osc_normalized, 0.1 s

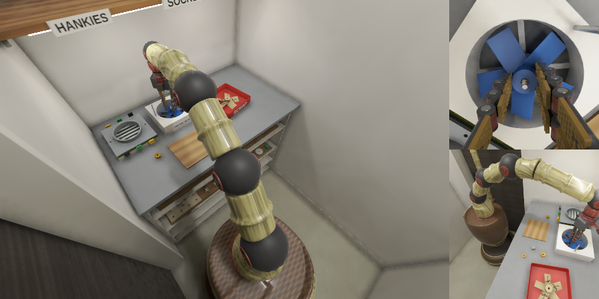R 794 -135 871, 0 0 -100, -73 -69 0, 31. Base. Camera 36 142 1512, 45 -39 -80, -65 -76 0

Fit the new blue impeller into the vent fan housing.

[0.001, 0.001, -0.011, 0.000, 0.000, 0.000, 0.66, 0.000, 0.000, 0.000]
